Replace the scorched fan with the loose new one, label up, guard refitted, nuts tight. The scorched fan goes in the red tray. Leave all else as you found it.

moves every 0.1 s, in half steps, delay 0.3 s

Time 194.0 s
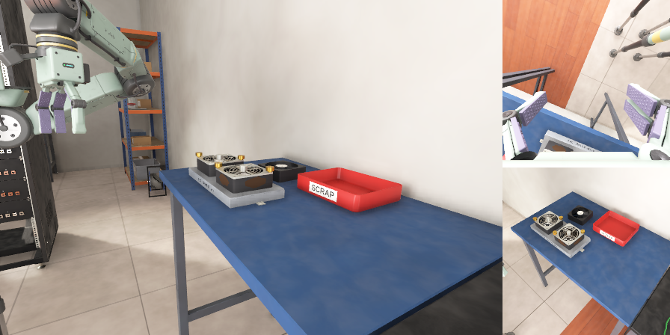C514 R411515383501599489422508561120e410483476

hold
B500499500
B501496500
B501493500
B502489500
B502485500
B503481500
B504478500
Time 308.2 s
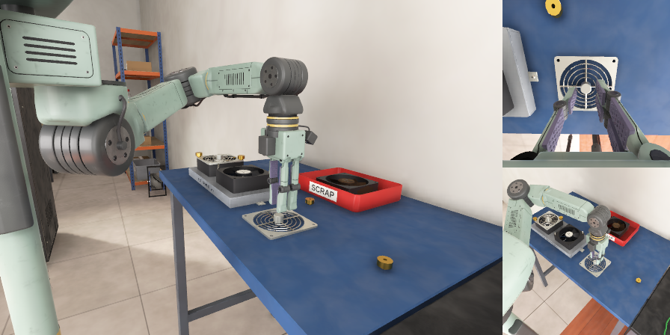C514 R517550387500600500549500413033e454490453

hold
R500510500
R498520500
R498526500500502502500
R498524500
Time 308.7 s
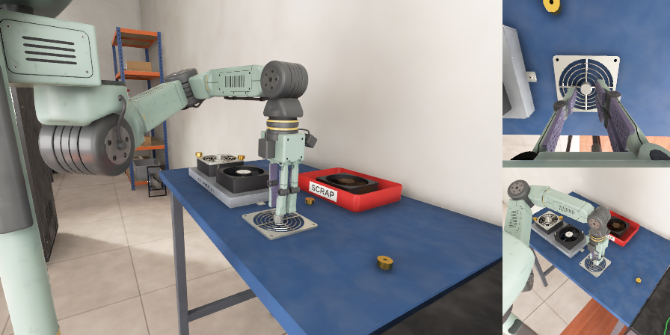C514 R517550387500600500549500413033e454491453

R500514500
hold
hold
R500500500500500500479
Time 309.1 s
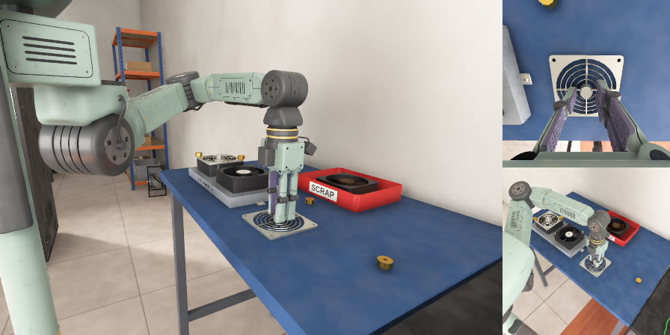C514 R516555387500600500548500412033e455493454

hold
hold
hold
hold
hold
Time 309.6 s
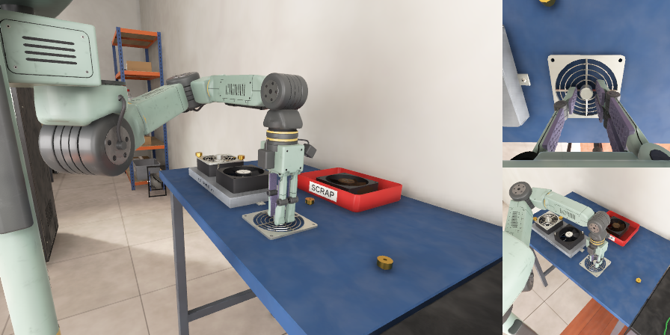C514 R516556387500600500548500412029e455493454

hold
hold
hold
hold
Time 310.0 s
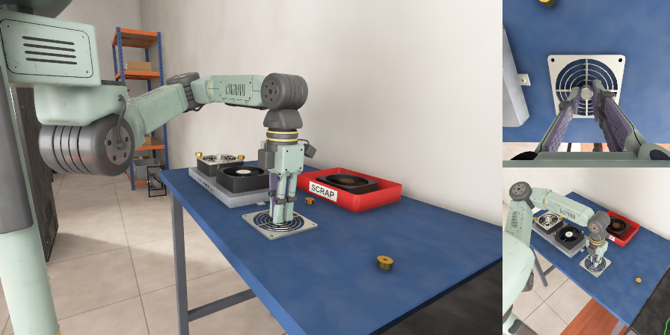C514 R516556387500600500548500412020e455493454

R500480500
R500458500
R500438502
R500424504
R492418519
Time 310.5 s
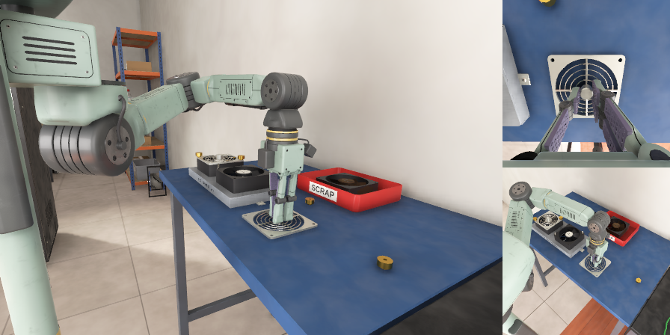C514 R516554387500600500548500412020e455492453

R484418537e459484506
R474440558
R468464575500500500500
R463482587
